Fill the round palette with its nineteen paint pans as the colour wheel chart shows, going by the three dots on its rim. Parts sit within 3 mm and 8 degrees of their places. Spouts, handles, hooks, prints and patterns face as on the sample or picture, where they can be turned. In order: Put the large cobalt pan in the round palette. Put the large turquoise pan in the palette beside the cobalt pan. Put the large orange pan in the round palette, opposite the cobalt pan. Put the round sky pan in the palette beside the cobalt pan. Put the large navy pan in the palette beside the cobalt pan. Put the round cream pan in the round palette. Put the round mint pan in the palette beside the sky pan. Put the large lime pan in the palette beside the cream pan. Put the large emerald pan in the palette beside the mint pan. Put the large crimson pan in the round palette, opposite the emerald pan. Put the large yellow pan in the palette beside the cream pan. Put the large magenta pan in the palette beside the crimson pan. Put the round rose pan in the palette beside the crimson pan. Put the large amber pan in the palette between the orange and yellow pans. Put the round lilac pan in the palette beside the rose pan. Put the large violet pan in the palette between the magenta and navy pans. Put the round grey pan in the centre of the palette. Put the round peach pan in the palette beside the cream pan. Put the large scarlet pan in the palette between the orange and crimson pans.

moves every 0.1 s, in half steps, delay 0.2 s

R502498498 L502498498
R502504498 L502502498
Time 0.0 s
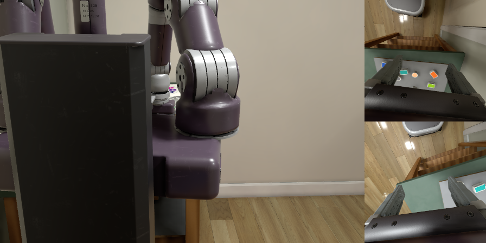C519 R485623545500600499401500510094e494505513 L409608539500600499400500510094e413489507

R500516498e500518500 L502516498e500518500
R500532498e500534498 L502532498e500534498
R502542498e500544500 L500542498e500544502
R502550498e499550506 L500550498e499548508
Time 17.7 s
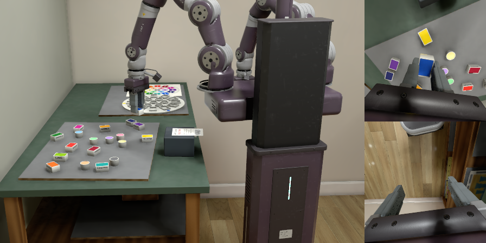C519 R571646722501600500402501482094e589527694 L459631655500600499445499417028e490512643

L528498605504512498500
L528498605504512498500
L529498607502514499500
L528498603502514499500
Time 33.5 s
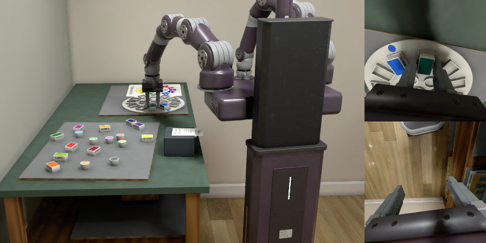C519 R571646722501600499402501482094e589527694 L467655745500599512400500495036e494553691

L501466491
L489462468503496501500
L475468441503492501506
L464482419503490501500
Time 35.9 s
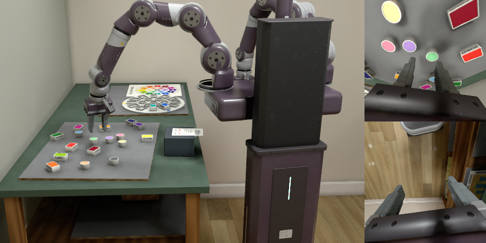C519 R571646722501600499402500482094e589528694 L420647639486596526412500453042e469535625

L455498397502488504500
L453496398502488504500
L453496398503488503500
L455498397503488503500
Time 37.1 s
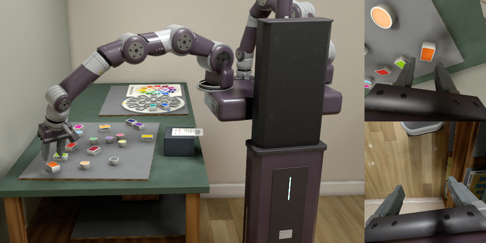C519 R571646721501600500402500482094e589527694 L394649582475593528425501433042e462560592

hold
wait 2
L501498502
hold
L503498501
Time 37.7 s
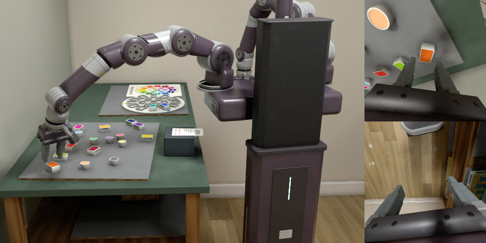C519 R571646721501600500402501482094e589528694 L393650582475593528426500433042e462561592

L503498501
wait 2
L502506499
L502518499
L502524499
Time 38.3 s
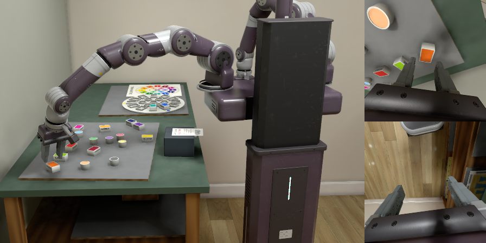C519 R571646721501600500402501482094e589528694 L393650583475593528426500433042e462561592

L502524499
L503518501
L503508501
L503504501
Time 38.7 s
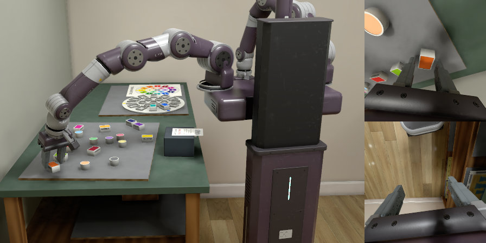C519 R571646721501600500402501482094e589528694 L393656583475593528425500433042e461565592

hold
hold
L502496499500498500482
hold
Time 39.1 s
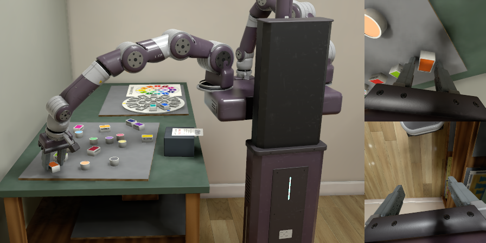C519 R571646721501600500402501482094e589528694 L393657583475593528426500433042e461566592

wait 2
L503496501500500500495
L503486501
L503474501
L503458501
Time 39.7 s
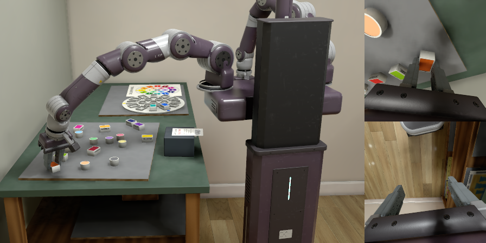C519 R571646721501600500402501482094e589528694 L393657583475593528426500433028e461566592

L502448499
L504458500500502500500
L503472501
L503486501
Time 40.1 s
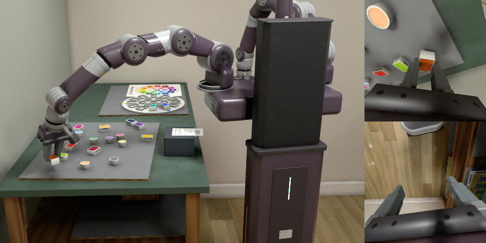C519 R571646721501600500402501482094e589528694 L393649583475593527426500433028e462560592

hold
L502498499
hold
B501500499
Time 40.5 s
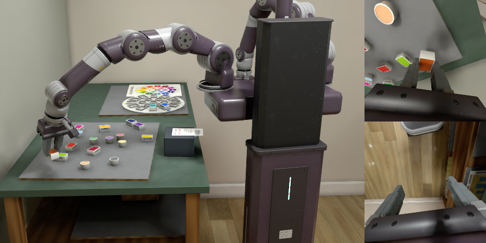C519 R571646721501600500402501482094e589528694 L393645583475593528426500433028e462557593

B509501495
B524503488
B538504481
B549504475
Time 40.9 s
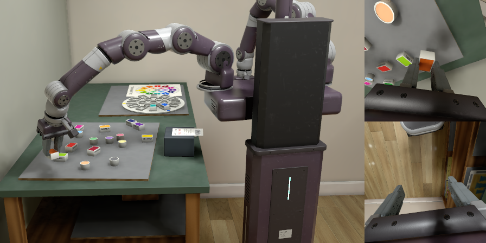C519 R572646722501600500402501483094e589528695 L393645585475593528425500434028e462557595

B554505473
B555505472
B550505474
B541504479
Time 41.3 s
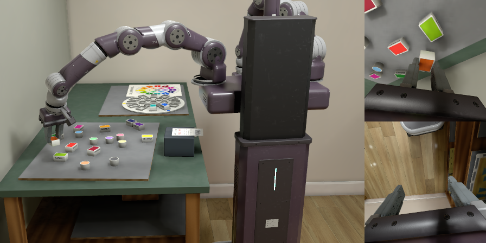C519 R573646743501600499401501490094e589528714 L385646619477593529421500439028e455557623

B527503486
B513501493
hold
hold
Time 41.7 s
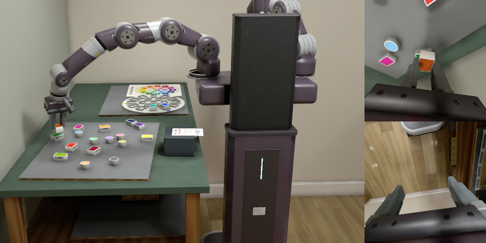C519 R577646762501600499400501496094e591527731 L381646650479593530417500444028e451557649

hold
hold
hold
hold
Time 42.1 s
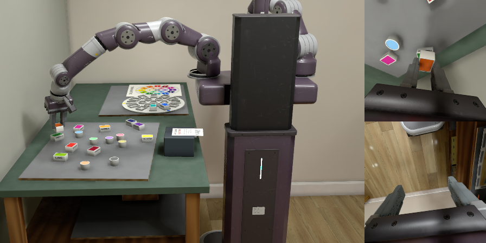C519 R577646761500600500400500496094e591527731 L381645649479593531417500445028e451557649

hold
hold
L510498513
L516498530
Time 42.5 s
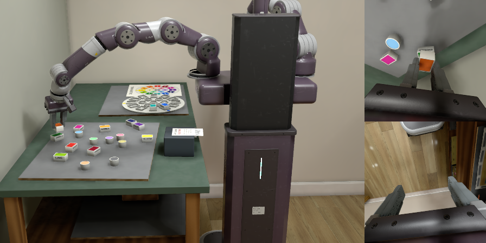C519 R577646762501600499400501496094e591528732 L381646650479593531417500445028e451557650

L527496554
L539496572
L545498587
L548498595
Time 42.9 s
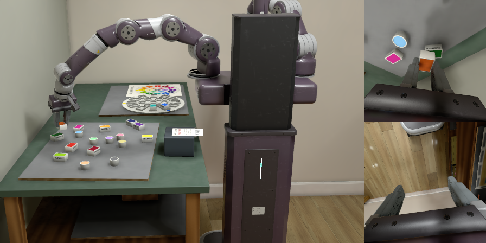C519 R577646761501600499400501496094e591528732 L384646657479593531417500444028e452552653

L549498597502502499500
L549498597
L550498596
L550498596
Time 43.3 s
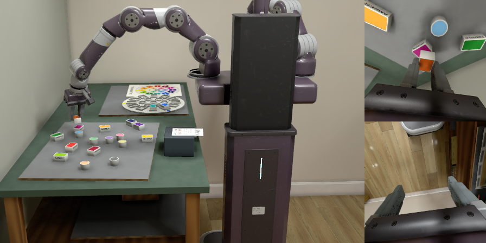C519 R577646762501600499400501496094e591528732 L394646677479593531417499445028e456543665

L550498599
L549496597499502498500
L550498596495502496500
L549498594494502494500
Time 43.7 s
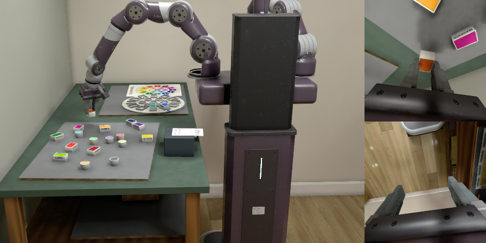C519 R577646762501600499400501496094e591528732 L405646699479593530417499445028e461538677

L549498594495500496500
L550498596495500496500
L549496594
L549496594
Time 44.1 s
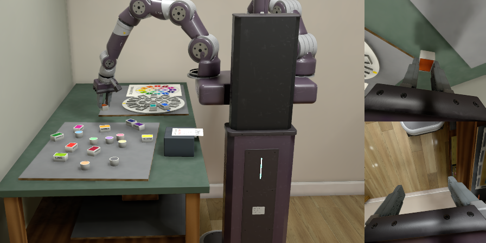C519 R577646762501600499400501496094e591528732 L415646720482595526416499445028e465534692

L549496597502502499500
L549498597
L546496596505500501500
L546496596507500503500
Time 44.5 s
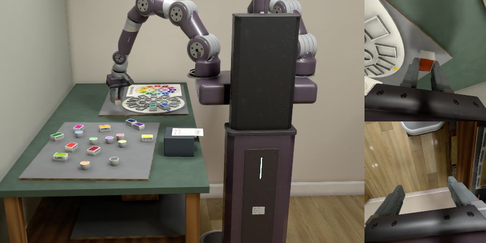C519 R577646762501600499400501496094e591527732 L426646742484596524416499446028e470533706

L548496595507502503500
L547496598507502503500
L547496598508500502500
L547496598508500502500
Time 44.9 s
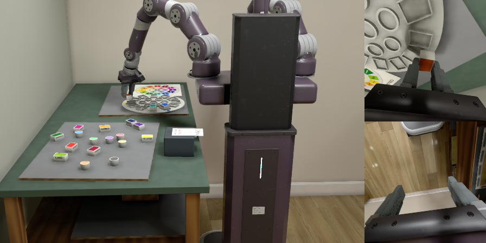C519 R577646762501600499400501496094e591527731 L436646764482595527416499446028e476535719

L544494590
L541496580
L531506563501502502500
L521514543
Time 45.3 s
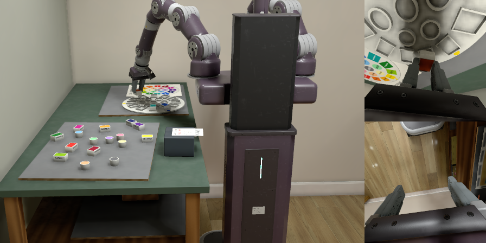C519 R577646762501600499400501496094e591527731 L446646785481593531416500446028e483539730

L513516522
L503514505
L502506499
L501500497
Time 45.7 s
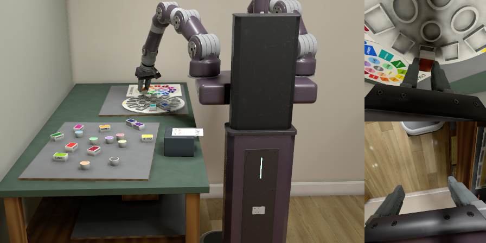C519 R577646762501600499400501496094e590527731 L451649796480593531415500447028e487545736

hold
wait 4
L502496496
hold
hold
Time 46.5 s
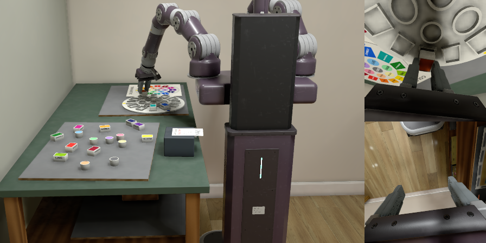C519 R577646762501600499400501496094e591527731 L451650796480593531415500447028e487546736

hold
L502502499
L501508502
L501510502503498501500
L500508500
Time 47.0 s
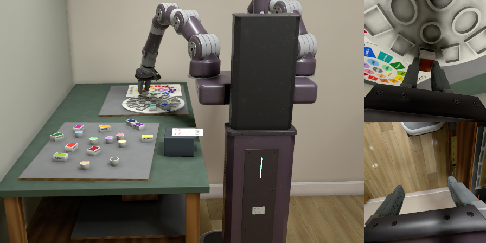C519 R577646762501600499400501496094e591527731 L451651796480593531415500447028e487546736

L501508497500500500500
L501510497
L502506499
hold
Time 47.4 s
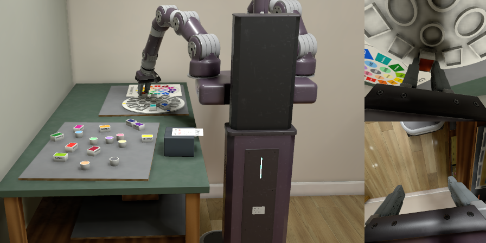C519 R577646762501600499400501496094e591527731 L451654796480593532416500446028e486548737

hold
L503500498500500500510
L503500498500500500508
hold
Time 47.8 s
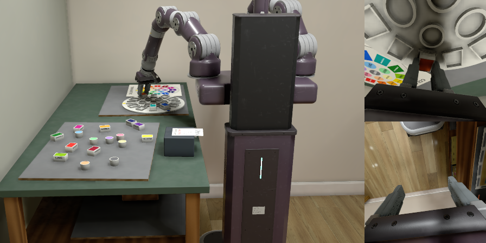C519 R577646762501600499400501496094e590527731 L451654796480593532416500446028e486549737

hold
L501486497
L501468497
L497460483497500499500
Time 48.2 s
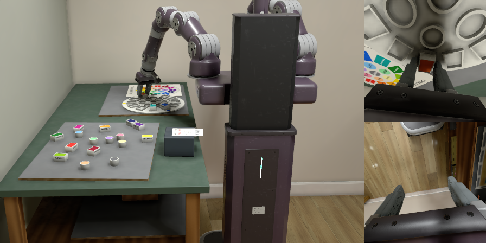C519 R577646762501600499400501496094e591527731 L451654796480593532416500446036e486548737

L486466457496500498500
L476476433496500498508
L468488412493500497500
L463496403492500495500
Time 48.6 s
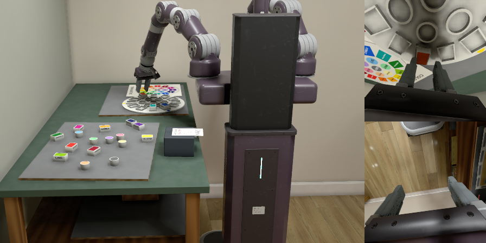C519 R577646762501600499400500496094e591527731 L449648792480593531416500446036e486542734

L461498400492500495500
L464498400493500497500
L463498399493500497500
L463500399491500496500
